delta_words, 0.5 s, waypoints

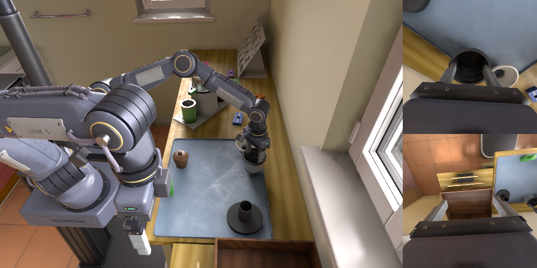R -110 431 282, 0 100 0, 7 0 100, 110. L 180 809 802, 0 100 0, -51 0 86, 64. Base. Camera 909, -3 65 76, 100 5 0

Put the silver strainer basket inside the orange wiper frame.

R left 1 tipaway 0 L left 35 up 83 away 80 tipaway 0 open 4 B500500500
